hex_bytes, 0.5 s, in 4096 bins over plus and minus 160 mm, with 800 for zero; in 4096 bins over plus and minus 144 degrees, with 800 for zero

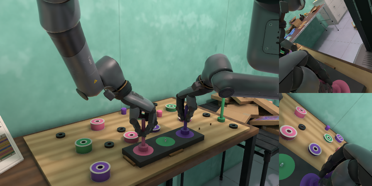R 165 347 798, 0 100 0, -57 0 82, 1, tips 17 37 123, 24 54 124, 6 55 124, -14 43 56. L 10 347 683, 0 100 2, -99 0 -16, 0, tips 17 -40 123, 24 -51 123, 6 -59 125, -14 -42 57. Camera 447, 0 31 95, 100 0 0

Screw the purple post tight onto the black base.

805819804804802B1CFFF7DC74486780C85782E80085B8438008008007F880C8017FC7FF861F637E89838AE80C75F83880070A877800800800
